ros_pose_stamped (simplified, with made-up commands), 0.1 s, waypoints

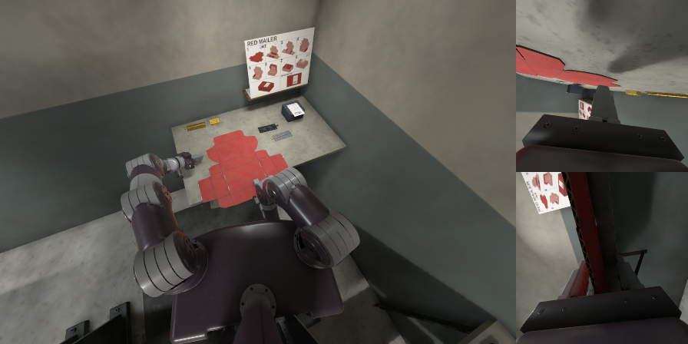R 435 -61 2, 97 24 1, 1 -1 -100, 50. L 632 237 44, 57 -64 -52, 74 67 0, 0. Base. Camera 10 -8 855, 50 -7 -86, -14 -99 0
right_pose: {position: {x: 0.4347, y: -0.0615, z: 0.0018}, orientation: {x: -0.556, y: 0.432, z: -0.441, w: 0.556}}
right_gripper: {position: 0.0496}
left_pose: {position: {x: 0.6320, y: 0.2369, z: 0.0440}, orientation: {x: 0.352, y: 0.797, z: -0.201, w: 0.448}}
left_gripper: {position: 0.0000}
base: {forward: 0.0000, left: 0.0000, turn_left: 0.000}

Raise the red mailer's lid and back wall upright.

right_pose: {position: {x: 0.4352, y: -0.0618, z: 0.0016}, orientation: {x: -0.553, y: 0.436, z: -0.444, w: 0.554}}
right_gripper: {position: 0.0096}
left_pose: {position: {x: 0.6325, y: 0.2370, z: 0.0448}, orientation: {x: 0.352, y: 0.797, z: -0.201, w: 0.448}}
base: {forward: -0.0006, left: -0.0002, turn_left: 0.000}
